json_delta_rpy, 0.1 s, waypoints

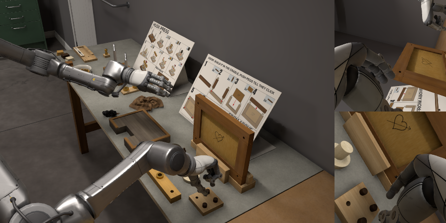R 673 -491 83, 25 -24 -94, 93 34 16, 12, tips 15 30 134, 17 71 136, 7 47 80, -11 44 71. L 743 -104 205, 73 -48 -49, 13 80 -59, 54, tips 13 -16 134, 25 -86 135, 6 -86 135, -11 -87 131. Base. Camera 212 -1024 791, 43 73 -53, 86 -51 0

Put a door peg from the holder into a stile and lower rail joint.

{"right": {"position": {"x": -3.3, "y": -1.8, "z": -1.0}, "rotation": {"roll": -5.1, "pitch": -0.7, "yaw": 6.9}, "thumb": {"thumb_x": 0.2, "thumb_y": -0.2, "thumb_z": 0.0}, "index": {"index_x": -0.1, "index_y": -0.3, "index_z": 0.3}, "middle": {"middle_x": -0.1, "middle_y": -0.1, "middle_z": 0.0}, "ring": {"ring_x": 0.0, "ring_y": 0.0, "ring_z": 0.1}}, "left": {"position": {"x": -1.0, "y": 0.7, "z": 0.1}, "rotation": {"roll": -0.3, "pitch": 0.1, "yaw": 0.3}, "thumb": {"thumb_x": 0.3, "thumb_y": 0.0, "thumb_z": 0.0}, "index": {"index_x": 0.0, "index_y": 0.3, "index_z": 0.0}, "middle": {"middle_x": 0.0, "middle_y": 0.1, "middle_z": 0.0}, "ring": {"ring_x": 0.0, "ring_y": 0.1, "ring_z": 0.0}}, "base": {"forward": -0.7, "left": -0.5, "turn_left": 0.0}}
